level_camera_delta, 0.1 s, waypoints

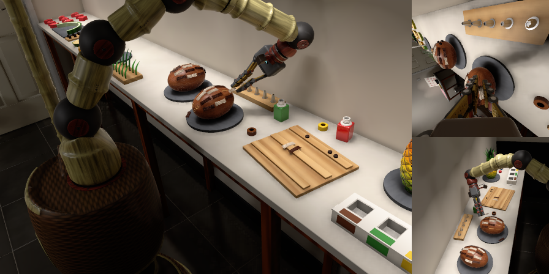R 64 543 1124, -68 67 28, 44 69 -57, 11. Base. Camera 1510, -6 55 83, 99 11 0

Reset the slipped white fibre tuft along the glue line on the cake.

R502498499499500499498 B500500500
